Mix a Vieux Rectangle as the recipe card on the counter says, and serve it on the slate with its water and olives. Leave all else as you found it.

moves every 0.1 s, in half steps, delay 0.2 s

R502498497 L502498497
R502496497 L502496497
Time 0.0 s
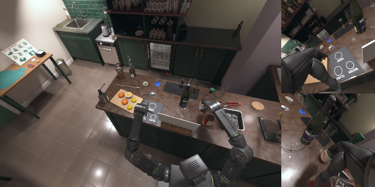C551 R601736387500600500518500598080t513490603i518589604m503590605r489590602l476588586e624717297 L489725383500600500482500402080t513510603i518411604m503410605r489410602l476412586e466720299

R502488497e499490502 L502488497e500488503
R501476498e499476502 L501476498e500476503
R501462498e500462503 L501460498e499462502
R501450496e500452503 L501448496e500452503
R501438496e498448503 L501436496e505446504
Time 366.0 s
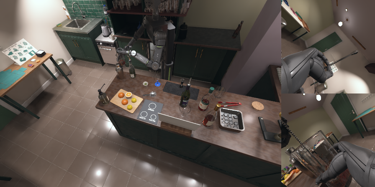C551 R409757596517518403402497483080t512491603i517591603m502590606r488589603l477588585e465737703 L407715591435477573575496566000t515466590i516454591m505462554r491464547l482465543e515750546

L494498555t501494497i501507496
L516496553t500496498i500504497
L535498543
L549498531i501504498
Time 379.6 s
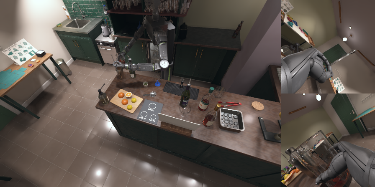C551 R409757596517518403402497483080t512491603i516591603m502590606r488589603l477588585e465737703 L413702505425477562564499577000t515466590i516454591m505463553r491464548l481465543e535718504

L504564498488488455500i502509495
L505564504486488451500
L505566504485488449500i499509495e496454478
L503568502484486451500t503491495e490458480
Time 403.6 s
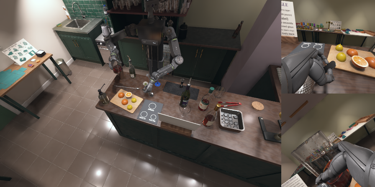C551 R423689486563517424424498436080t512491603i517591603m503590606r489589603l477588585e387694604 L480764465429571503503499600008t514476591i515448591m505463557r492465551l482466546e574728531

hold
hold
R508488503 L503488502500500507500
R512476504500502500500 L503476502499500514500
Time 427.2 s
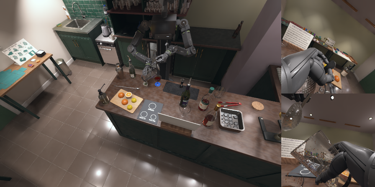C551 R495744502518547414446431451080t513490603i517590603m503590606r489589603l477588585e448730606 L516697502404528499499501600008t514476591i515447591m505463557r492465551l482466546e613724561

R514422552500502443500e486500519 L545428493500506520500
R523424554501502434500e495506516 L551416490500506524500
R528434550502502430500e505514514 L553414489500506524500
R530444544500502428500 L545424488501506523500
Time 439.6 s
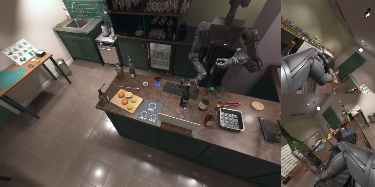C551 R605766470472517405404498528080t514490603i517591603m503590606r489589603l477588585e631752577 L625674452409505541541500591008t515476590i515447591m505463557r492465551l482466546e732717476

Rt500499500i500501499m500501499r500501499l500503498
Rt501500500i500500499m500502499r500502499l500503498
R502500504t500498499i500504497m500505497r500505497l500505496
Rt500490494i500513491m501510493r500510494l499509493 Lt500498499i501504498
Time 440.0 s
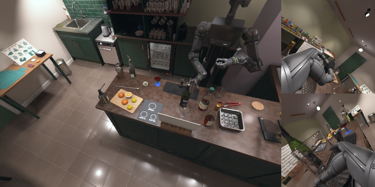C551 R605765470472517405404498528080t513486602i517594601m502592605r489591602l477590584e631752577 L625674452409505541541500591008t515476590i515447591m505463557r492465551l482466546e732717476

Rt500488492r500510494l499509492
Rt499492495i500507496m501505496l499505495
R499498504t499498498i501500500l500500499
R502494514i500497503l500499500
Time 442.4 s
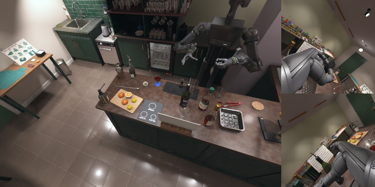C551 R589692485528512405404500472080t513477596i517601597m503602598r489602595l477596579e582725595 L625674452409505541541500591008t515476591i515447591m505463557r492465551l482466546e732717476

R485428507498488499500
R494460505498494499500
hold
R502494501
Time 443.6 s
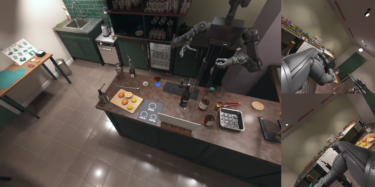C551 R584674486538510408408500462080t513477596i517601597m503602598r489602595l477596579e576716595 L625674452409506541541500591008t515476591i515447591m505463557r492465551l482466546e732717476

hold
hold
hold
Lt499497499 B501499500
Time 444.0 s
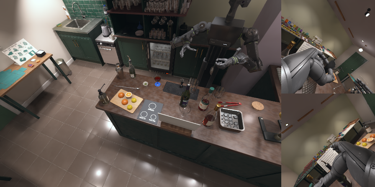C551 R584674486538510408408500462080t513477596i517601597m503602598r489602595l477596579e576716594 L625674452409506541541500591008t515476591i515447591m505463557r492465551l482466546e732717476

B502495500
B505488499
B508481499
B510475499
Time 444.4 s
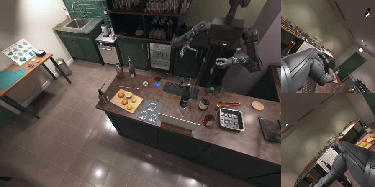C551 R584674486538510408408500462080t513477596i517601597m503602598r489602595l477596579e574716595 L624674452409505541541500591008t514476591i515448591m505463557r492465551l482466546e729717476

B512470498
B515464497
B517459498
B519454498
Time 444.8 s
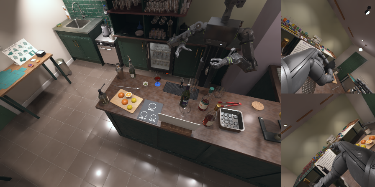C551 R571674489538510408407500462080t513477596i517601597m503602598r489602595l477596579e560716598 L611674454409505541541500591008t514476591i515448591m505463557r492465551l482466546e715717478

B521450497
B523446497
B524442497
B525439496
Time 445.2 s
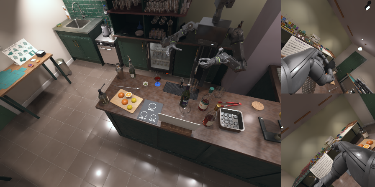C551 R549674493537510408407500463080t513477596i517601597m503602598r489602595l477596579e538716602 L589674458409505542542500591008t514476591i515448591m505463557r492465551l482466546e692717482

B526436496
B527435496
B527434496
B527433496
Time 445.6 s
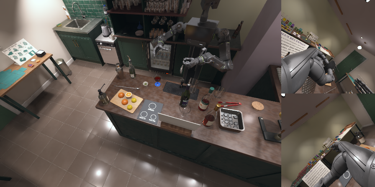C551 R519674499536510407407500464080t513477596i517601597m503602598r489602595l477596579e509716608 L559674464410505543543500590008t514476591i515448591m505463557r492465551l482466546e662717486

B528433496
B528434496
B527435496
B526436497
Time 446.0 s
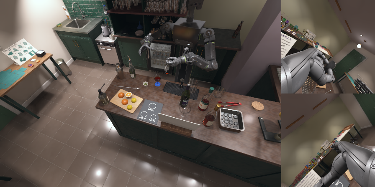C551 R487674506535510407406500465080t513477596i517601597m503602598r489602595l477596579e479716616 L527674471410506544544500590008t514476591i515448591m505463557r492465551l482466546e630717491

B525439497
B524442497
B522446497
B521450497
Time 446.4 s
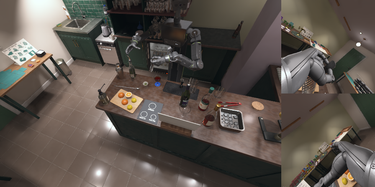C551 R457674513534510406406500466080t513477596i517601597m503602598r489602595l477596579e451716622 L496674477411506545545500589008t514476591i515448591m505463557r492465551l482466546e602717497

B519454497
B517458498
Lt501497498i500503499 B515464498
B513470498
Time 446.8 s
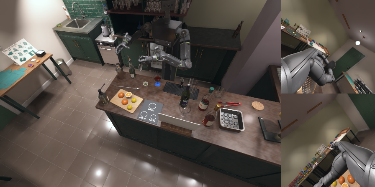C551 R434674519533510406406500467080t513477596i517601597m503602598r489602595l477596579e430716628 L473674482411506545546500589008t514476591i515448591m505463557r492465551l482466546e580717501

B510476498
B508481499
B505487500
hold
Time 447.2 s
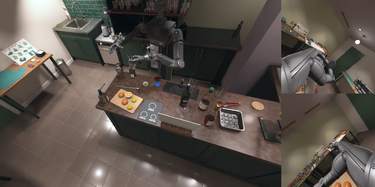C551 R421675522533510406406500467080t513477596i517601597m503602598r489602595l477596579e419716631 L459674486411506546546500589008t514476590i515447591m505463557r492465551l482466546e567717503

hold
hold
hold
hold
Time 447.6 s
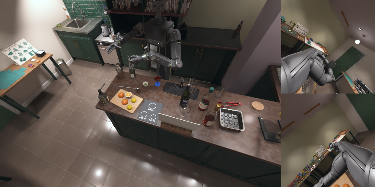C551 R419674523533510406406500467080t513477596i517601597m503602598r489602595l477596579e417716631 L457674486411506546546500589008t514476590i515447591m505463557r492465551l482466546e566717504

hold
hold
hold
hold
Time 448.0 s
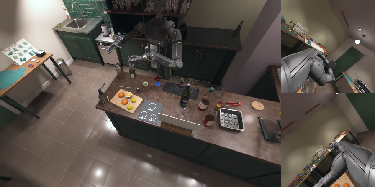C551 R419674522533510406406500467080t513477596i517601597m503602598r489602595l477596579e417716631 L457674486411506546546500589008t514476590i515447591m505463557r492465551l482466546e566717504

L507508500500494503500
L510522497501488506500
L519544491501482508500
L528566486502478511500
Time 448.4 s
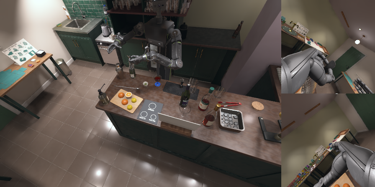C551 R419674523533510406406500467080t513477596i517601597m503602598r489602595l477596579e417716631 L458675486411505544545501590008t514476590i515447591m505463557r492465551l482466546e566719505

L539588477502476511500
L547602472501478513500
L555608466501484513500
L557610462502488511500
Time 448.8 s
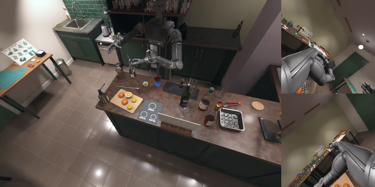C551 R419674523533510406406500467080t513477596i517601597m503602598r489602595l477596579e417716631 L462686482406499533533502594008t514476590i515447591m505463557r492465551l482466546e572730513

L557608460501494508500
L556606457503498507500
L553602454501502506500
L552596452503504502500
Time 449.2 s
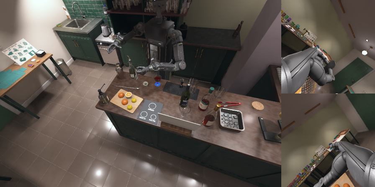C551 R419674523533510406406500467080t513477596i517601597m503602598r489602595l477596579e417716631 L471704476404493527527503596008t514476590i515447591m505463557r492465551l482466546e584734517

L547584452502502494500
L539572459500500483500
L526562474496498468500
L513558489492496457500
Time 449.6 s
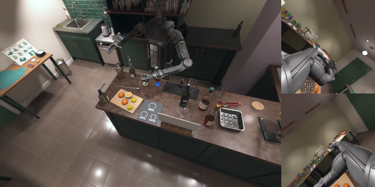C551 R419674522533510406406500467080t513477596i517601597m503602598r489602595l477596579e417716631 L478720468405492529529502596008t514476590i515447591m505463557r492465551l482466546e594719509

L504558501489494450500e496520512
L499558504488494449500e488530516
L500558503488492449500e485528514
L502558501488492449500
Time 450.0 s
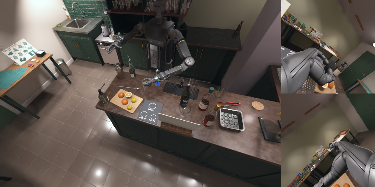C551 R419674523533510406406500467080t513477596i517601597m503602598r489602595l477596579e417716631 L480731465405517527527499596008t514476590i515447591m505463557r492465551l482466546e595720510

L502558501488492449500
L500560503490492449500
L500560503490490449500
L500562503490490449500
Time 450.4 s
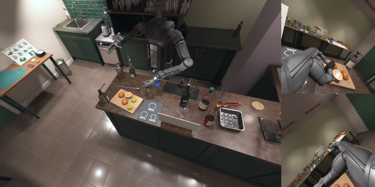C551 R419674522533510406406500467080t513477596i517601597m503602598r489602595l477596579e417716631 L481743465413545521523499597008t514476590i515447591m505463557r492465551l482466546e592724511

L500562503490490449500
L499564504492492447500
L499566504492492447500
L499568502492492447500
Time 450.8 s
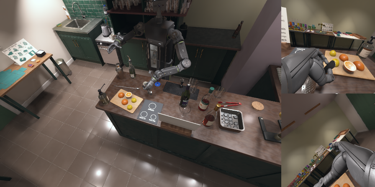C551 R419674523533510406406500467080t513477596i517601597m503602598r489602595l477596579e417716631 L481754465429570513517499599008t514476590i515447591m505463557r492465551l482466546e585725511

L499568502493492448500
L499568502495492449500
L499562504495492452500e432498495
L499554504496494455500
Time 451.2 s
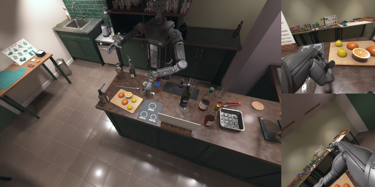C551 R419674523533510406406500467080t513477596i517601597m503602598r489602595l477596579e417716631 L481767465453588507512499599008t514476590i515447591m505463557r492465551l482466546e576727510

L500546503497494460500
L499542502497494463500
L502540501497494463500t501498499i501504498
L502540501497494466500
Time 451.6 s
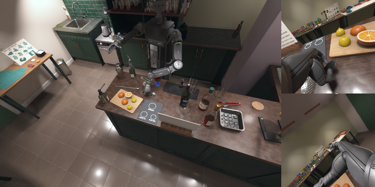C551 R419674523533510406406500467080t513477596i517601597m503602598r489602595l477596579e417716631 L482777465477597503508499600008t514476590i515447591m505463557r492465551l482466546e566726510

L502534501500496470500
L502526501499496477500
L500514503498498486500
hold
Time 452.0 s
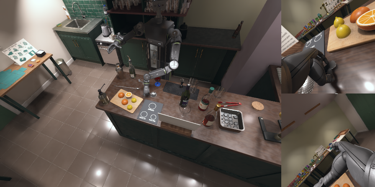C551 R419674523533510406406500467080t513477596i517601597m503602598r489602595l477596579e417716631 L482783465495600502505498600008t514476590i515447591m505463557r492465551l482466546e556726511

hold
hold
hold
L503500500
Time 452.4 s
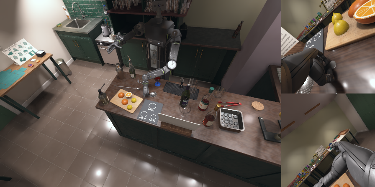C551 R419674523533510406406500467080t513477596i517601597m503602598r489602595l477596579e417716631 L482785465500600501504499600008t514476590i515447591m505463557r492465551l482466546e555726512

Lt500499499i500502499
Lt499500500i500501500
Lt500501500i500499500
Lt500502500i500498500
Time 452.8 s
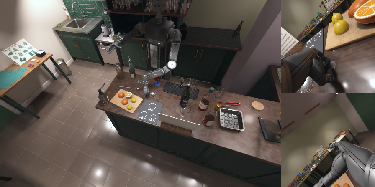C551 R419674523533510406406500467080t513477596i517601597m503602598r489602595l477596579e417716631 L482785465500600501504499600008t514476590i515447591m505463557r492465551l482466546e555726512

Lt500503500i500497500
Lt500504500i500497500
Lt499508500i499491500m500500502r500500502l500500501
Lt499507500i498491500m500500504
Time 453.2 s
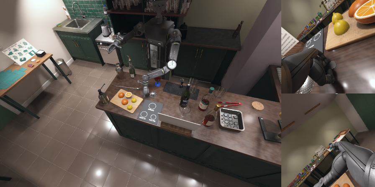C551 R419674523533510406406500467080t513477596i517601597m503602598r489602595l477596579e417716631 L482785465500600501504499600012t514478590i515445591m505463557r492465551l482466546e555726512

Lm500500504l500500501
Lm500500503r500500502l500500501
Lm500500502l500500501
Ll500500501
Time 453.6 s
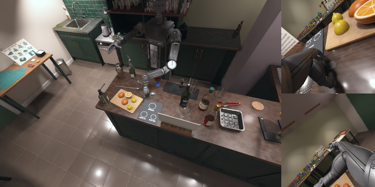C551 R419674523533510406406500467080t513477596i517601597m503602598r489602595l477596579e417716631 L482785465500600501504499600023t513486590i513436591m505463560r492465553l482466547e555726512

L503490502r500500501l500500501
L503476502l500500501
L506456502502500501500r500501501l500501502
L510438503502500504500
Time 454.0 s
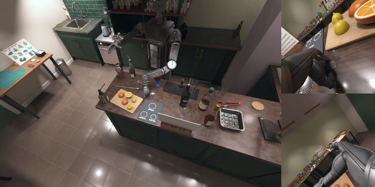C551 R419674523533510406406500467080t513477596i517601597m503602598r489602595l477596579e417716631 L482784465500600501504499600024t513486590i513435591m505463562r492466554l482466548e555726512

L530426502502502514500
L560426506502502528500e605488478
L590430506504502542500
L610434508505504551500
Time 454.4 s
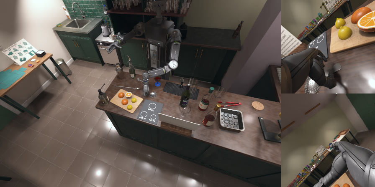C551 R419674523533510406406500467080t513477596i517601597m503602598r489602595l477596579e417716631 L484774465495600502505499600024t513486590i513435591m505463562r492466555l482467550e564724508

L619434510504504555500
L621436511505506558500
L620440515505506558500
L619446520505506561500
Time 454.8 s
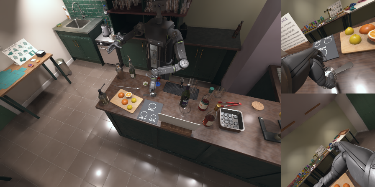C551 R419674523533510406406500467080t513477596i517601597m503602598r489602595l477596579e417716631 L501763466467594504507498600024t513486590i513435591m505463562r492466555l482467550e594720510

L622452529505504561500t500506501i500494501
L624460540505504565500t499511507i499489508e641376561
L610472553504506560500t500513511i500485513e609384557
L580484563505508548500t502512512i500488511
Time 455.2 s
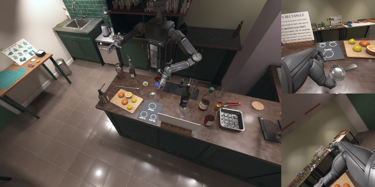C551 R419674522533510406406500467080t513477596i517601597m503602598r489602595l477596579e417716631 L520754469438578507510499600028t513489591i513432592m505463562r492466555l482467550e622705519

L552494568506510536500t501507507
L540500564506508529500
L541500559504506528500t499501501
L543506573503502530500
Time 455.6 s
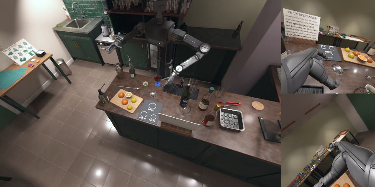C551 R420674523533510406406500467080t513477596i517601597m503602598r489602595l477596579e417716631 L532750478419558511513500599050t514503604i513417605m505463562r492466555l482467550e633697528

L542512595504500532500t499501500
L531516597503500530500
L518514580501500523500
L508510550
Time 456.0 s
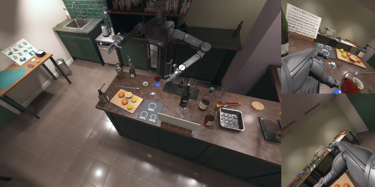C551 R419674522533510406406500467080t513477596i517601597m503602598r489602595l477596579e417716631 L538751490411543514515499599050t513503605i513418605m505463562r492466555l482467550e639708549

L502506524501502506500
hold
hold
hold
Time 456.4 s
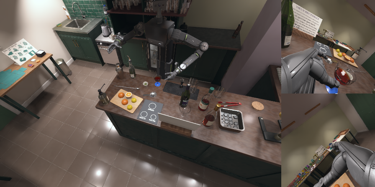C551 R419674523533510406406500467080t513477596i517601597m503602598r489602595l477596579e417716631 L540752499408536514515500599050t513504604i513418605m505463562r492466555l482467550e639712557

hold
hold
hold
L498500503
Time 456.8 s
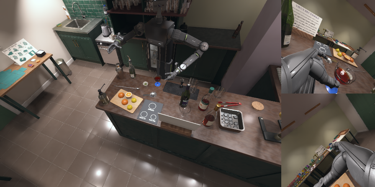C551 R419674522533510406406500467080t513477596i517601597m503602598r489602595l477596579e417716631 L540753498408536515516500599050t513504604i513418605m505463562r492466555l482467550e640712557

hold
hold
L499498502
hold
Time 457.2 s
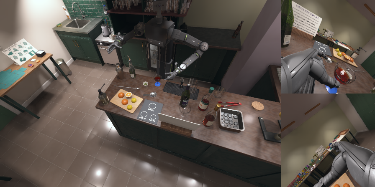C551 R419674522533510406406500467080t513477596i517601597m503602598r489602595l477596579e417716631 L540753499408536515516500599050t513504604i513418605m505463562r492466555l482467550e639712557

hold
hold
Lm500500501
Lt500505499i500494498m499499507r500500502
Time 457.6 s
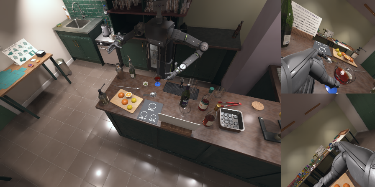C551 R419674523533510406406500467080t513477596i517601597m503602598r489602595l477596579e417716631 L539753499408536515516500599050t513504604i513418605m505463562r492466555l482467550e639712557

Lt500515495i502484493m498486524r499497518l501501508
Lt500523490i504477488m498454534r497471539l499490529
Lt500522487i505479487m499435523r496440536l494457537
Lt499514490m500439504r496431515l492432516
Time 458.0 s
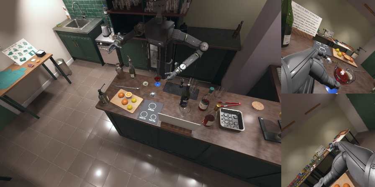C551 R419674522533510406406500467080t513477596i517601597m503602598r489602595l477596579e417716631 L539753499408536515516500599067t513513602i514408601m504458578r492466566l482468554e639712557

Lt500506493r501453497l493440494
Li500498498l497468484
Lr502489494l500490491
L498500503t500497503i500504503m500505504r500500502l502503503
